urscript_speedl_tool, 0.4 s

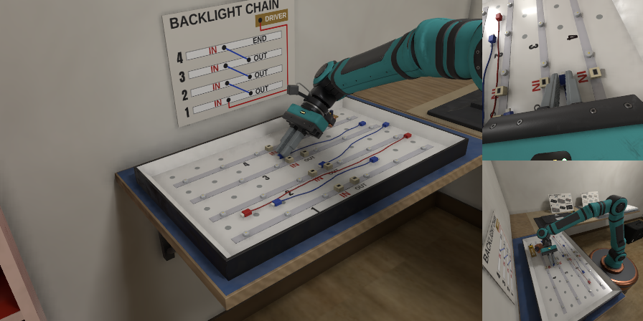R 74 516 975, -63 64 -43, -57 0 82, 12. Camera 554, -3 48 88, 100 7 0

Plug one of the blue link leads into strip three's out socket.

speedl(in_tool([0.042, -0.011, -0.046, -0.21, -0.07, -0.39]), a=5)
rq_move(255)
